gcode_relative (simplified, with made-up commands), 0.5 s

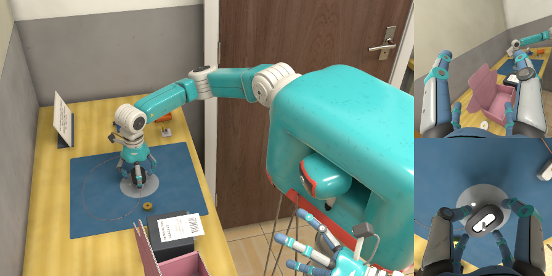R 323 -534 44, 0 0 -100, -92 39 0, 56, tips 0 -34 124, 50 0 123, 0 35 124, -49 0 123. L 370 117 382, 38 -92 -7, -83 -38 42, 126, tips 0 73 123, 73 0 123, 0 -73 123, -73 0 123. Base. Camera 752 407 996, -46 -63 -62, -80 59 0

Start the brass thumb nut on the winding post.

T1 G91 G1 X0.0 Y0.0 Z0.0 A0.0 B0.0 C0.0 S82.8
T1 M100 (thumb) 0.0 -1.8 0.1
T1 M100 (index) -7.8 0.0 0.2
T1 M100 (middle) 0.0 2.3 0.1
T1 M100 (ring) 7.8 0.0 0.2
